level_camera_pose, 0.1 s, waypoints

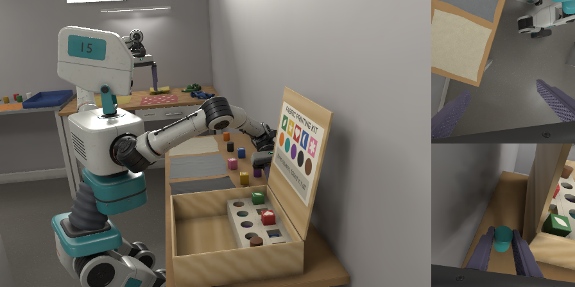R 194 582 1117, 19 61 -77, -97 0 -24, 33. L -380 334 1820, 0 100 -1, -82 -1 -57, 128. Base. Camera 642, -2 33 94, 100 5 0
R549646529519561423403500476033 L405583705500600499418499443128 B500500500

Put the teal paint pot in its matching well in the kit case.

R544636538519561423403500476027 L405583705500600500417500445128
